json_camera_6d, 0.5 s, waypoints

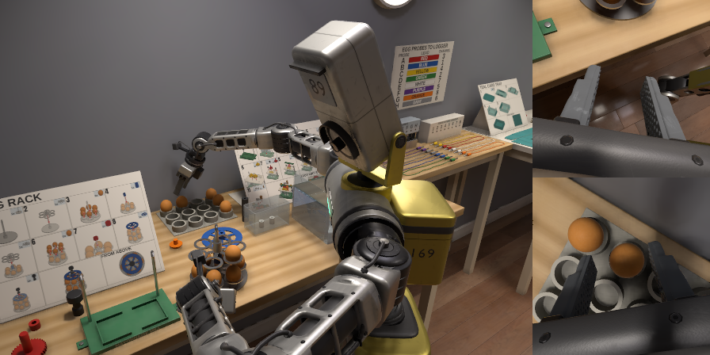R -312 38 1476, -46 76 46, 24 -40 89, 51. L -116 281 909, 2 33 94, 100 1 -3, 40. Base. Camera 1617, 0 -91 -41
{"right": {"position": [-0.312, 0.038, 1.476], "rotation": [-0.855, -0.519, 0.001, 0.242, -0.396, 0.886], "gripper": 0.051}, "left": {"position": [-0.116, 0.281, 0.909], "rotation": [0.023, -0.943, 0.333, 0.999, 0.014, -0.030], "gripper": 0.040}, "base": [0.000, 0.000, 0.000]}

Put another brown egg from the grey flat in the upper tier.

{"right": {"position": [-0.313, 0.085, 1.498], "rotation": [-0.854, -0.520, 0.001, 0.242, -0.396, 0.886], "gripper": 0.051}, "left": {"position": [-0.116, 0.281, 0.909], "rotation": [0.023, -0.943, 0.333, 0.999, 0.014, -0.030], "gripper": 0.040}, "base": [0.000, 0.000, 0.000]}
